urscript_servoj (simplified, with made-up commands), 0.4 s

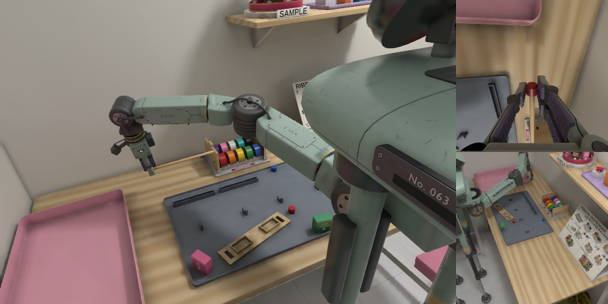R joints -16 104 -98 55 -89 94 -24, 760 426 117, 21 -13 -97, 98 8 20, 20. Torso joints 618. Base. Camera -148 392 668, 83 -23 -51, -30 -95 -7
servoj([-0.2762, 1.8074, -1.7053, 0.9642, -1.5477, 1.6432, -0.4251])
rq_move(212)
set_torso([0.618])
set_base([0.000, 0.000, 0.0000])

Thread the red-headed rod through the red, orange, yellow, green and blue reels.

servoj([-0.3373, 1.7244, -1.7612, 0.8255, -1.6190, 1.5397, -0.4810])
rq_move(231)
set_base([0.000, 0.000, -0.0001])
